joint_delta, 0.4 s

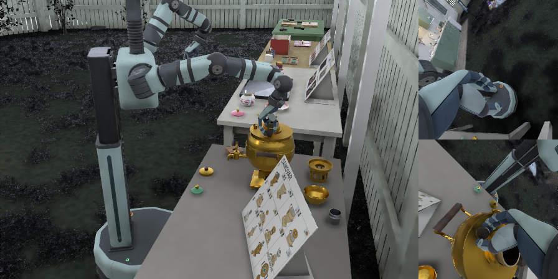R joints 111 11 9 39 61 -85 148, 563 -340 975, 26 -19 -95, -78 53 -33, 24, tips 13 21 104, 20 59 106, 5 57 105, -8 36 47. L joints 153 9 -24 100 37 -77 122, 350 429 1076, 13 0 -99, 99 5 13, 35, tips 13 -15 104, 20 -63 105, 6 -63 106, -8 -33 55. Torso joints 731. Base. Camera 90 -1658 1611, 15 89 -44, 99 -17 0

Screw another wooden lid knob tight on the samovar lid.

R500500500500500501499511t500495500i499504500m500507501r500498506 L500500500500500500500499t500500500i500500500m500500500r500500499 B500500500
